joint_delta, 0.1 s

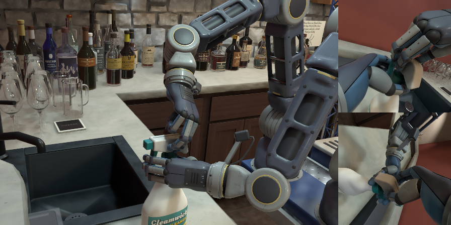R joints 3 9 11 105 49 50 -125, 662 25 253, 47 5 -88, -10 99 0, 18, tips 12 23 104, 18 54 105, 4 54 105, -9 36 46. L joints 8 22 -2 128 115 70 -79, 675 21 215, 9 -96 -25, -98 -5 -17, 53, tips 13 -8 105, 17 -76 105, 3 -72 106, -11 -66 101. Torso joints 542. Camera 936 576 556, -40 -84 -36, -91 41 6

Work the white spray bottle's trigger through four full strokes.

R500500499499500499501485t505531486i499483493m500485493r500500500 L501500499501500502498517t500515499i500487500m501488499r500487500
